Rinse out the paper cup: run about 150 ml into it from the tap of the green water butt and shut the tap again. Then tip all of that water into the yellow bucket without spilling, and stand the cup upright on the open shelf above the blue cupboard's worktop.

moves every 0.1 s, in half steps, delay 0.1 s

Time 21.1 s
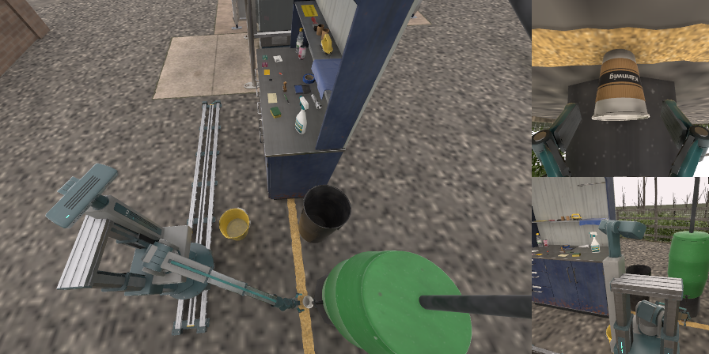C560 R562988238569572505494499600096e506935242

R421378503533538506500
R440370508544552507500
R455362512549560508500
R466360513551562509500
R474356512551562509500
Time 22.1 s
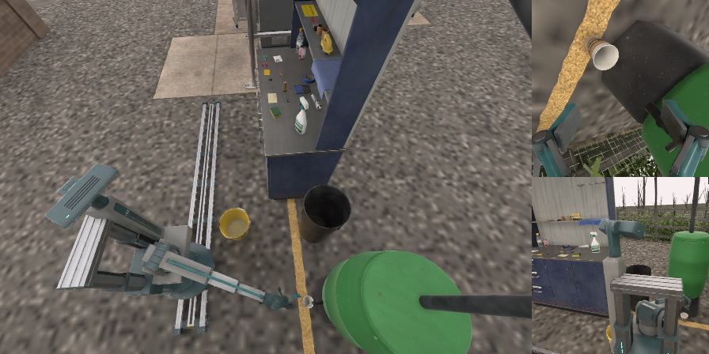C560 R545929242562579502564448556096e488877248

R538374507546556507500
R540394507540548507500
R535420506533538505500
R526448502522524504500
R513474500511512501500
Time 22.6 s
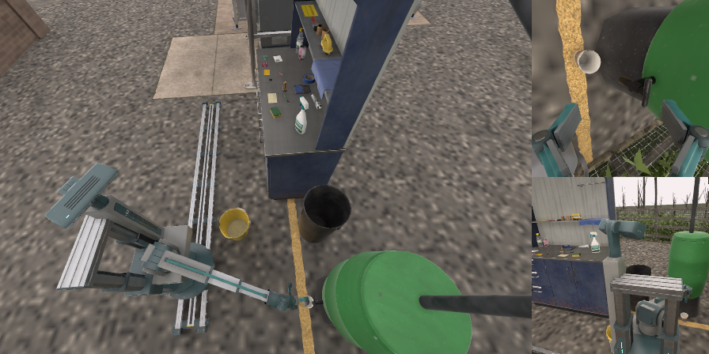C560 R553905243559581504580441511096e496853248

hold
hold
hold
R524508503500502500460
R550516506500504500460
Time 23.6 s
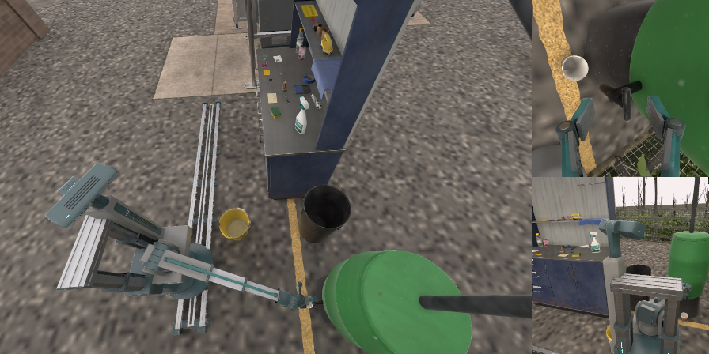C560 R569910245559581503581441504060e511856249

R541542504
R523526501
R510512499
hold
hold
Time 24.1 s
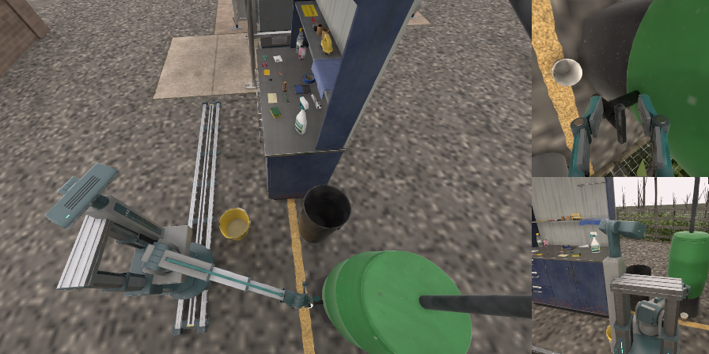C560 R576916245559581503581441504046e519863250

R500500500500500500460
R500500500500500500460
R500500500500500500460
R500500500500500500463
hold
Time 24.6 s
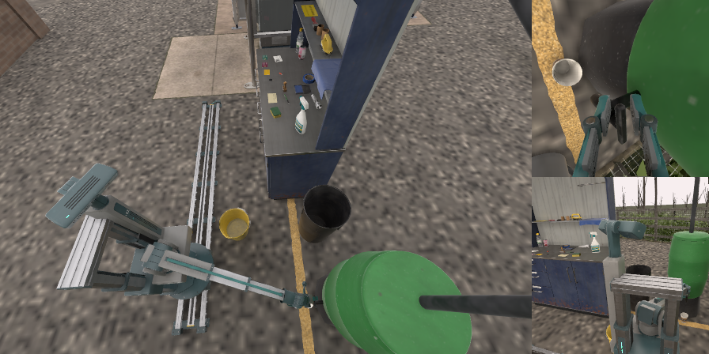C560 R576916245559581503581441504019e519863250

hold
hold
hold
R500498500500498500500
R496498499500488500500
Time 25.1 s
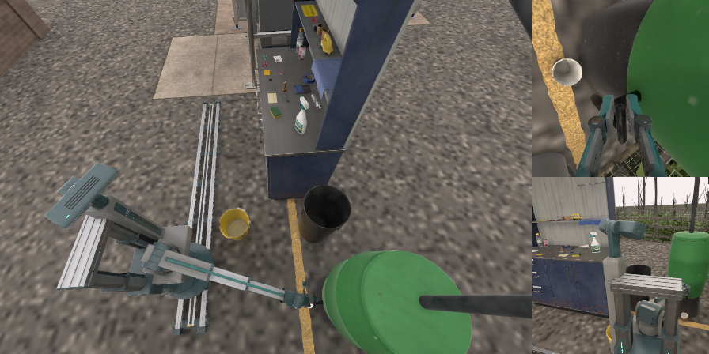C560 R576916245559581503581441505016e519863250

R493498498502472499500
R489498497502454499500
R486498496502442499500
R486498494500436500500
R487498491500434500500
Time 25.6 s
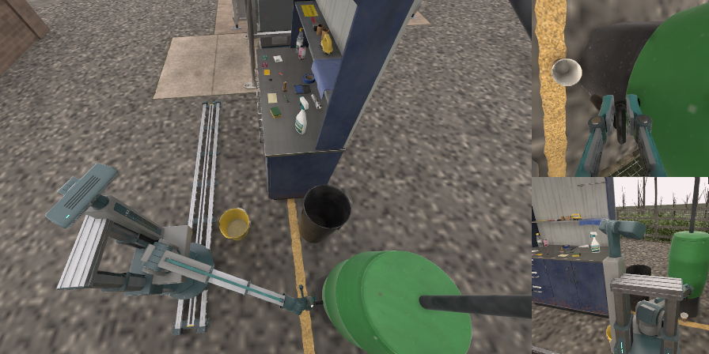C560 R574916245556581519576441527016e519863243

R487500491500432500500
R488500489501432502500
R490500488501432502500
R492500488501434502500
R495500489501442502500
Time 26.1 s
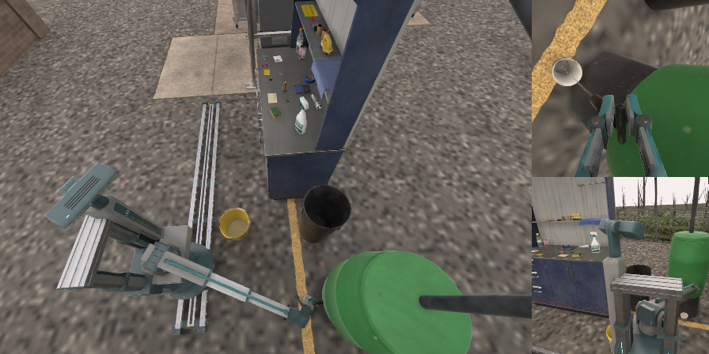C560 R571916243540581543554441560016e525863228

R495500491500454500500
R499500496500472500500
hold
hold
hold
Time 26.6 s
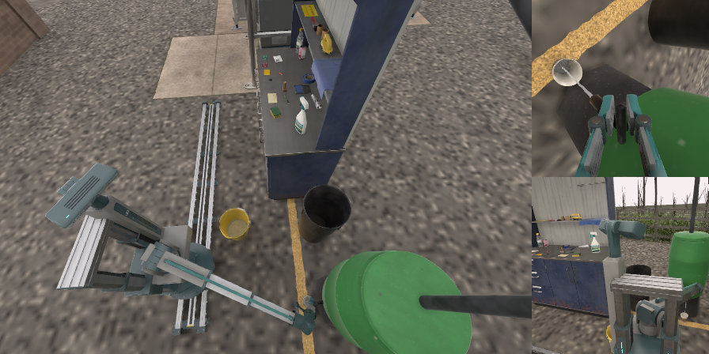C560 R570916241527581552537441572016e532863221

hold
hold
hold
hold
hold
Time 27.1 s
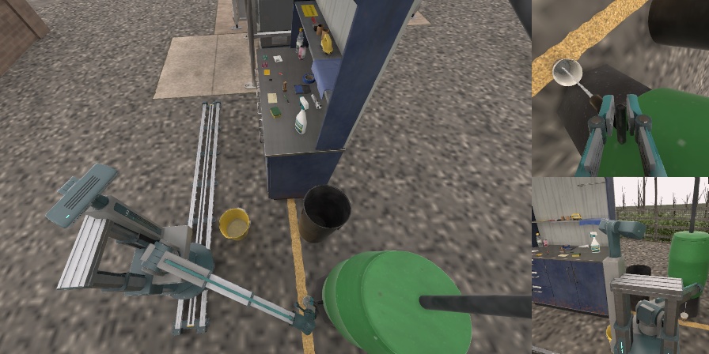C560 R570916241527581552537441572016e533863221

hold
hold
hold
hold
hold
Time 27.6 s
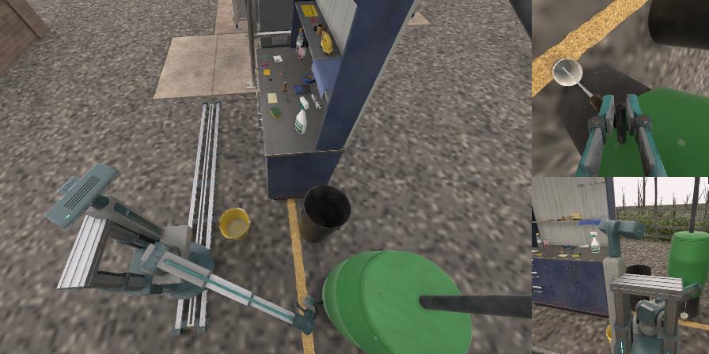C560 R570916241527581552537441572016e533863221

hold
hold
hold
hold
hold
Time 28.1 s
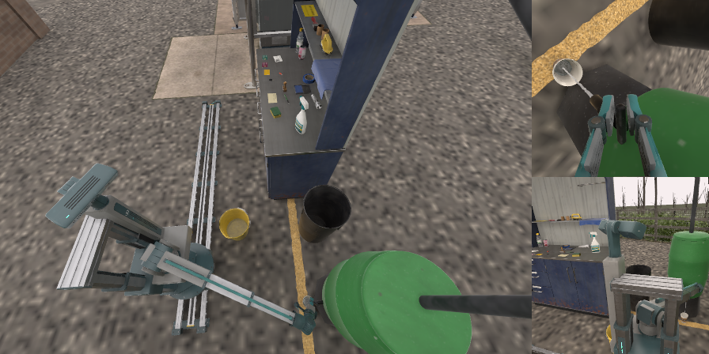C560 R570916241527581552537441572016e533863221

hold
hold
hold
hold
hold
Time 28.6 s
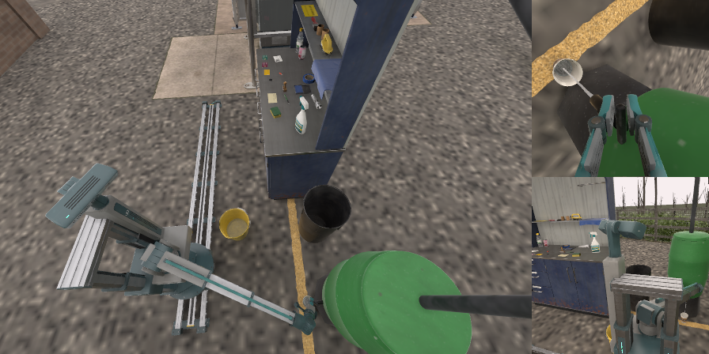C560 R570916241527581552537442572016e533863221

hold
hold
hold
hold
hold
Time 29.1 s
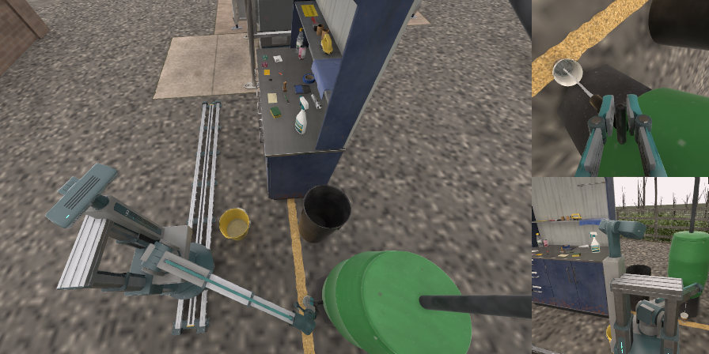C560 R570916241527581552537442572016e533863221

R503500501502500499500
hold
hold
hold
hold
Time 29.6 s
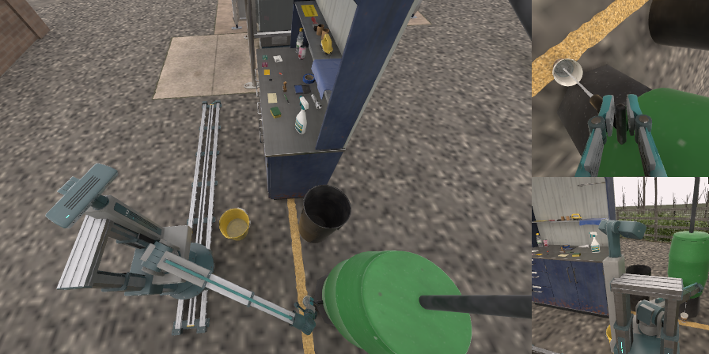C560 R570916241527581552537442572016e533863221

hold
R503500501502502499500
R504500505502514499500
R504500507502530499500
R507500510502550499500
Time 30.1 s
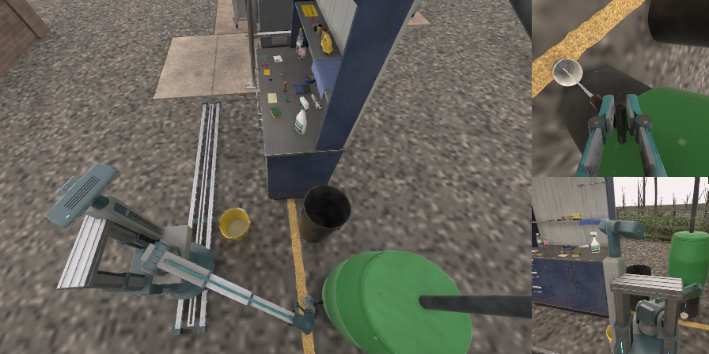C560 R570916241529581551540442571016e532863221

R510500514500562500500
R512500513500568500500
R512500513500570500500
R514500510499570498500
R513500509499570498500
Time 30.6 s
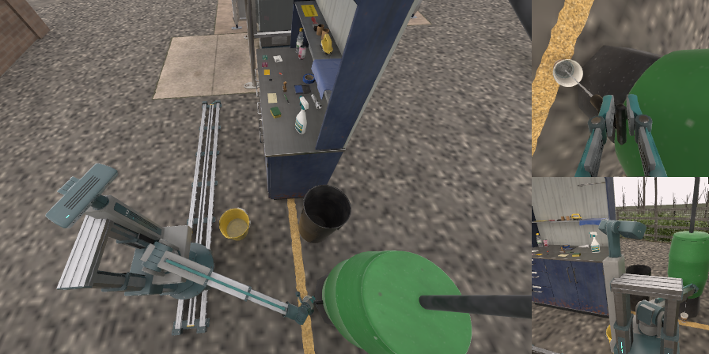C560 R573916244548581532568442544016e523863232

R514500506499568498500
R514500506499566498500
R512500505499558498500
R509498503499546498500
R504498501499528498500
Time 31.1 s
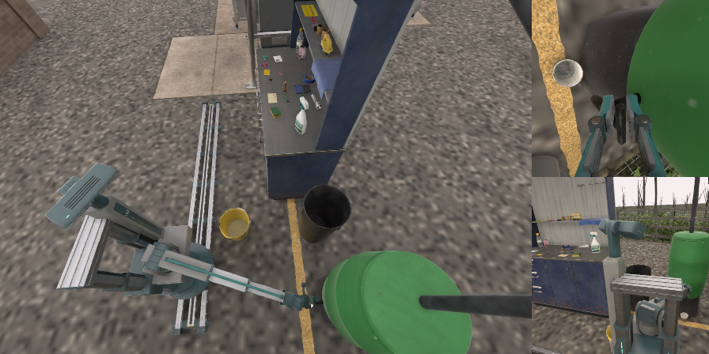C560 R576916245558581506581442507016e520863247

R503498501499516498500
R502498499
hold
hold
R502498499503506495540
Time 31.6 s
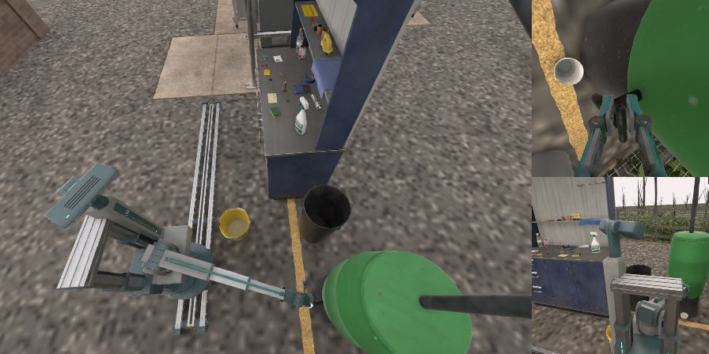C560 R576916245558582501582442503016e520862251

R502498499503506497540
R502498499501506497540
R502498499501506497540
R502498499501506497540
R500500500501504497540
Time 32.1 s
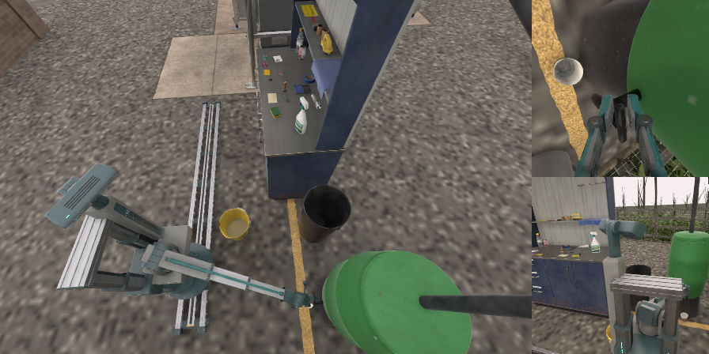C560 R576916245558581500581442501022e520862251

R498502501502502499540
R500500500502502499540
R500500500500500500540
R500500500500500500529
hold
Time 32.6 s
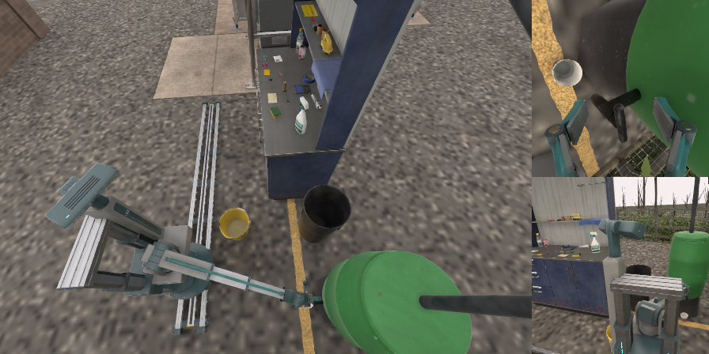C560 R576916245559581500581441500088e520863251

hold
hold
hold
R497496499
R481480500498498501500
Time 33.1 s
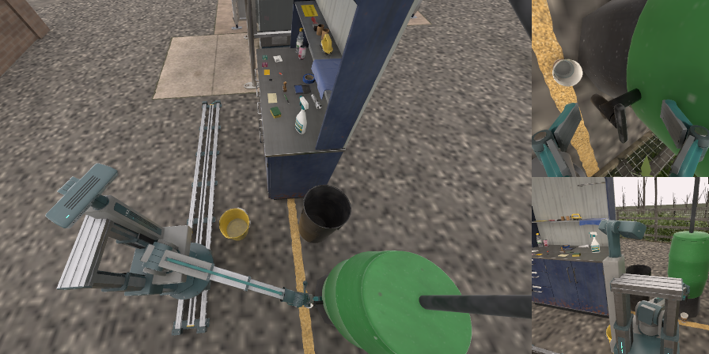C560 R576916245559581500581441500096e519863251

R460458500496492501500
R426442498488482502500
R398438496479472498500
R374454493465458496500
R370478492456446495500
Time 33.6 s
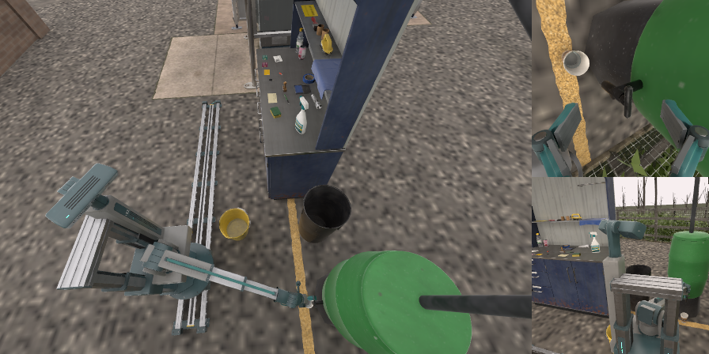C560 R563906245559581500580442514096e509855251

R384522490452440494500
R408562487452438494500
R440602481451436492500
R465628482450434493500
R484642482447432491500
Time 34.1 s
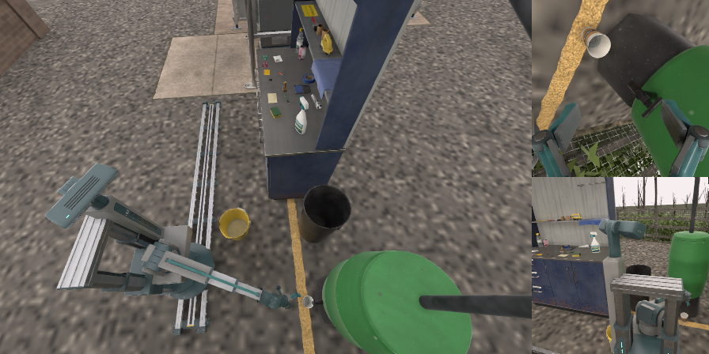C560 R542916242563577500558452566096e484860250

R490646482445432492500
R495646485445432492500
R500648485446432494500
R509648487450438494500
R515648487456446495500
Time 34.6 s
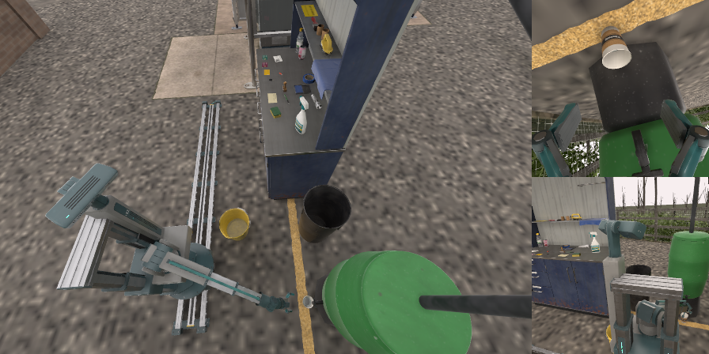C560 R540948238568574503513484598096e481890245

R526646490472464496500
R534638494
R539612498496494499500
R534582502
R523544501
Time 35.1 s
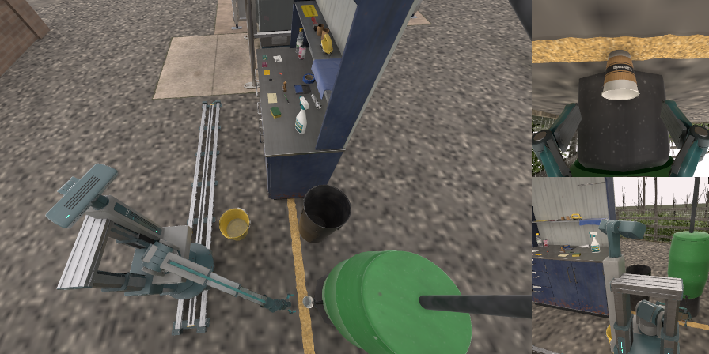C560 R547977237569572505493500600096e488919241

hold
hold
hold
hold
hold
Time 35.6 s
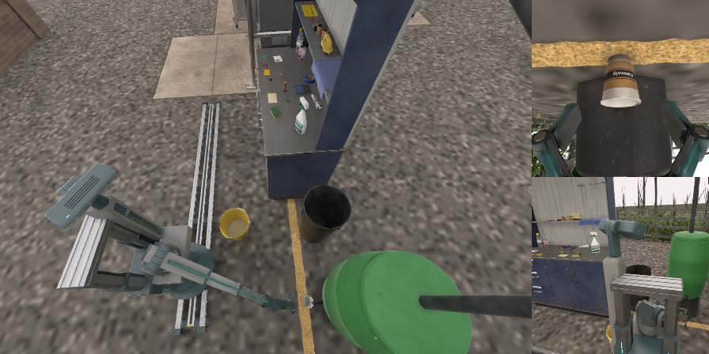C560 R549981237569572505493500600096e491925241

R519512500
R539526503
R566542505
R579552505
R590556506
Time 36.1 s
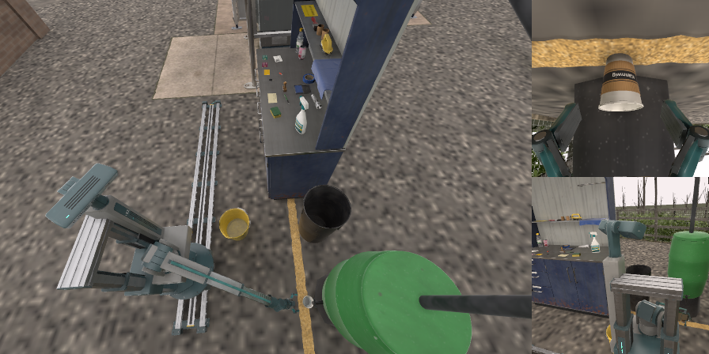C560 R556985237569572505493500600096e496928241

R588558506
R579550505
R566542505
R552534505
R541528504
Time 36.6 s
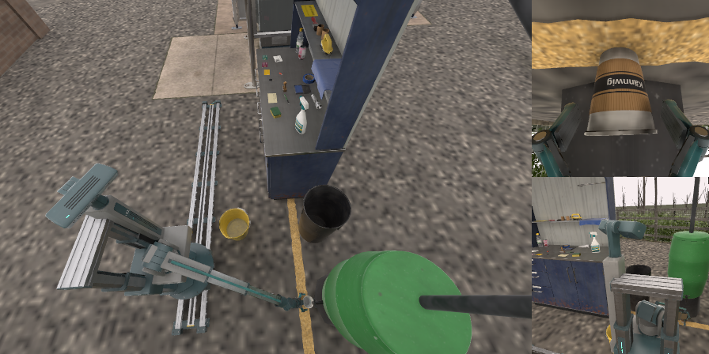C560 R573996239569572505493500600096e514940242

R526518502
R513508500
hold
hold
R500500500500500500476
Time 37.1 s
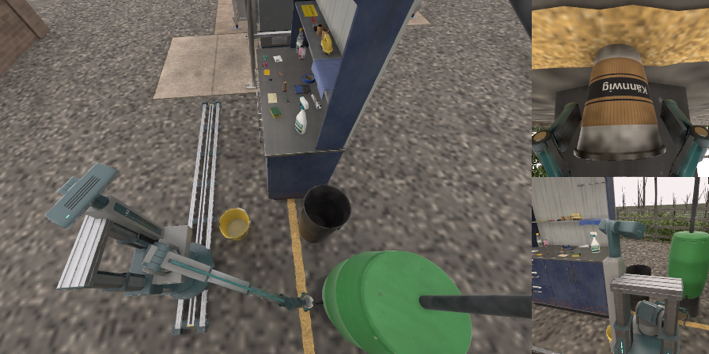C560 R578999239569572505493500600096e519943242

hold
hold
hold
hold
hold
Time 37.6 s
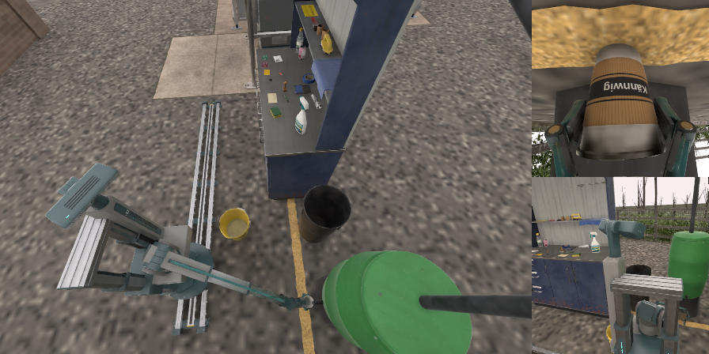C560 R578999239569572505493500600079e519943242

R500498500
R496482501
R490458501
R475426499
R460404498
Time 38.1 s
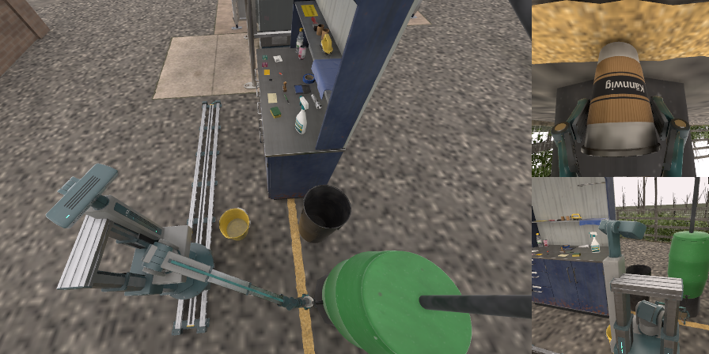C560 R577995239569572505493500600073e518941242

R440392496500502500500
R427388495
R415390497500504500500
R410392501
R408394507500504500500
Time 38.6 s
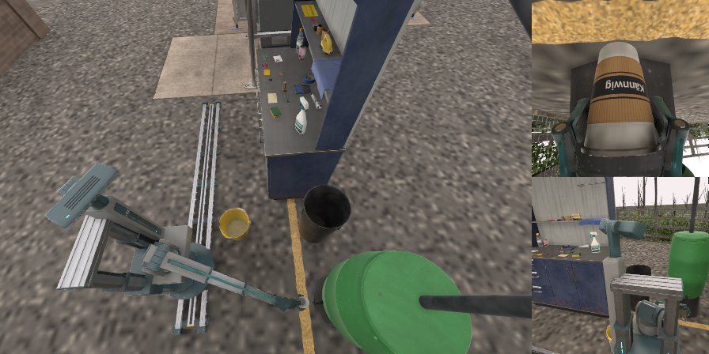C560 R562972238569573504494500600073e505920243

R406400514500504500500
R405404523
R403404530500504500500
R404404536
R406406542500504500500
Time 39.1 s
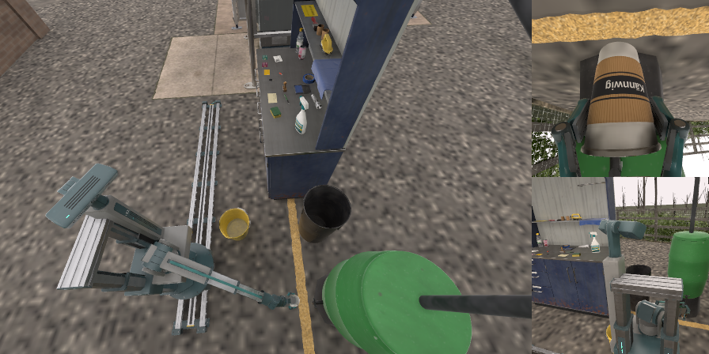C560 R541951242569573502497500600073e484898247

R409406543
R411404542500504500500
R412400542
R417398542
R424404540500502500500
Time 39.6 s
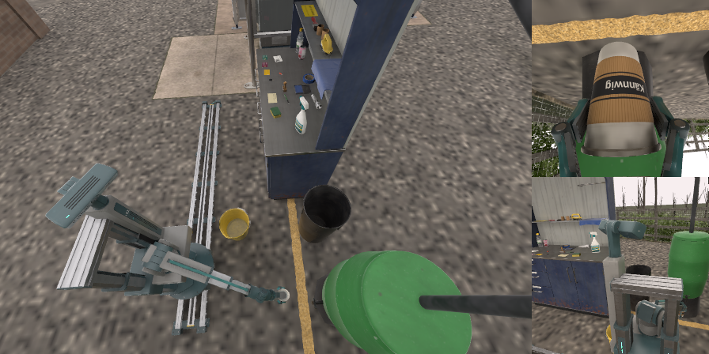C560 R521929251569573500500500600073e463878257

R434414537
R449432530500502500500
R461450523
R476472511500502500500
hold
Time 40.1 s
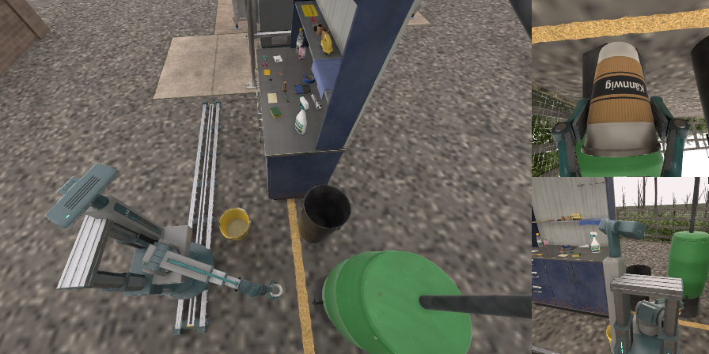C560 R509914258569573500501500600073e449862265

hold
hold
hold
B500503499
B500506497
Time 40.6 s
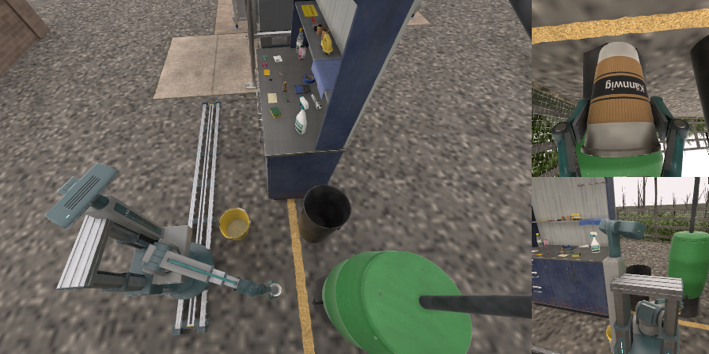C560 R508913259569573499501500600073e448860266

B500511495
B500516494
B500521492
R501498502 B499525490
B499530487
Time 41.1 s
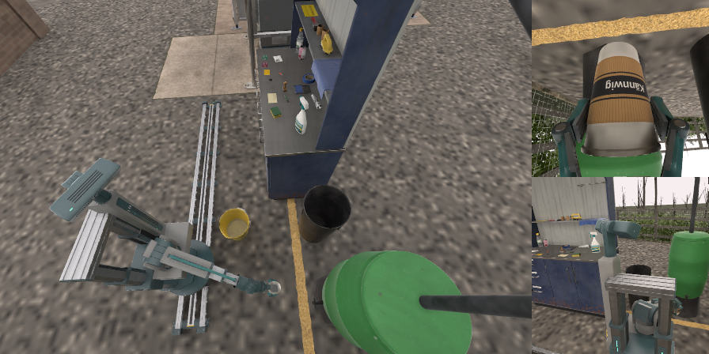C560 R507913262568573498503500600073e447860270

B499534486
B499539484
B498543483
R500500500 B497547481
B496550479
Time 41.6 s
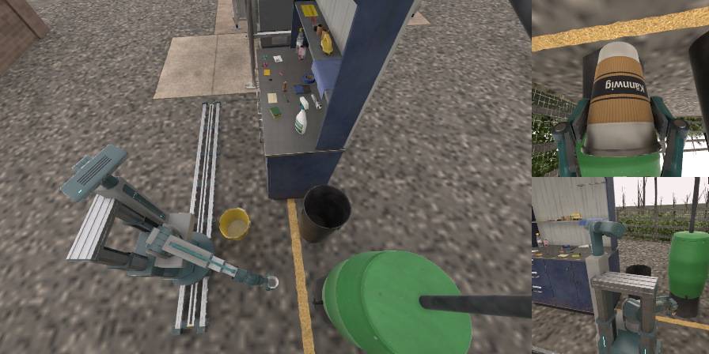C560 R503913272568573494509500600073e443860282

B496554477
B495558476
B493561475
B491564474
B489567473
